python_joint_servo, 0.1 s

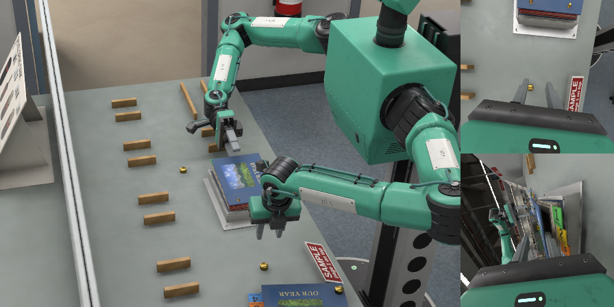R joints 60 59 -87 123 -26 24 -3, 436 -55 85, 1 99 -17, -2 -17 -99, 34. L joints 116 68 -123 125 103 -66 134, 453 279 86, -2 -27 -96, -99 11 -1, 36. Torso joints 626. Base. Camera 924 1451 1170, -25 -79 -57, -96 28 3
right.servo_j([1.056, 1.030, -1.517, 2.142, -0.453, 0.414, -0.046])
right.gripper.move(0.034)
left.servo_j([2.023, 1.185, -2.148, 2.180, 1.806, -1.148, 2.341])
left.gripper.move(0.036)
torso.move(0.626)
base.move(0.000, 0.000, 0.000)

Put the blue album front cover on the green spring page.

right.servo_j([1.052, 1.049, -1.508, 2.145, -0.447, 0.430, -0.050])
left.servo_j([1.992, 1.101, -2.155, 2.171, 1.640, -1.260, 2.434])
torso.move(0.624)
